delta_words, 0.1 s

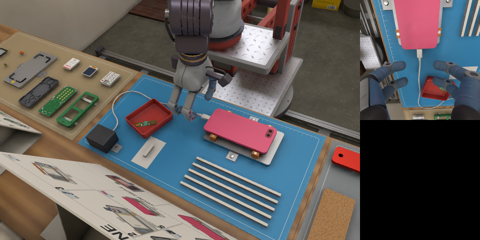R -29 545 510, -6 100 3, -54 -1 -84, 50, tips 19 -34 134, 18 33 134, -18 33 133, -18 -33 134. Camera 1404, -9 76 65, 99 12 0

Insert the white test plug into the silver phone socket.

R left 3 up 22 away 6 tipnear 5 cw 3 tipright 7 open 20t500489512i500512512m500510512r500489512
